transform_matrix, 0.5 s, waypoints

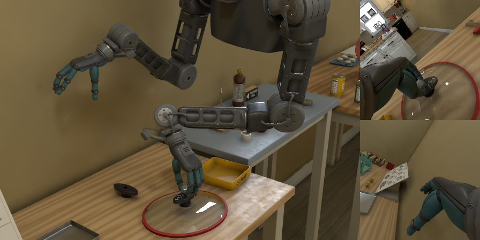R 522 -172 1144, 34 -1 -94, 94 0 34, 96, tips 15 -12 123, 21 106 124, 4 106 125, -13 107 122. L 307 93 883, 1 -1 -100, 18 -98 1, 18, tips 16 -31 124, 21 -65 125, 4 -63 125, -12 -59 122. Base. Camera 995 1214 1622, -48 -80 -37, -86 52 0
right matrix: 0.006 0.941 0.339 0.522 1.000 -0.002 -0.012 -0.172 -0.011 0.339 -0.941 1.144; gripper: 0.096; thumb: 0.015 -0.012 0.123; index: 0.021 0.106 0.124; middle: 0.004 0.106 0.125; ring: -0.013 0.107 0.122
left matrix: 0.984 0.176 0.006 0.307 0.176 -0.984 -0.009 0.093 0.004 0.010 -1.000 0.883; gripper: 0.018; thumb: 0.016 -0.031 0.124; index: 0.021 -0.065 0.125; middle: 0.004 -0.063 0.125; ring: -0.012 -0.059 0.122
base: 0.000 0.000 0.000

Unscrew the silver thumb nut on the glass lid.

right matrix: 0.006 0.941 0.339 0.523 1.000 -0.002 -0.012 -0.172 -0.011 0.339 -0.941 1.144
left matrix: 0.904 -0.429 0.003 0.306 -0.428 -0.903 -0.011 0.093 0.007 0.009 -1.000 0.883; gripper: 0.034; thumb: 0.015 -0.022 0.124; index: 0.021 -0.073 0.125; middle: 0.004 -0.072 0.125; ring: -0.012 -0.070 0.122
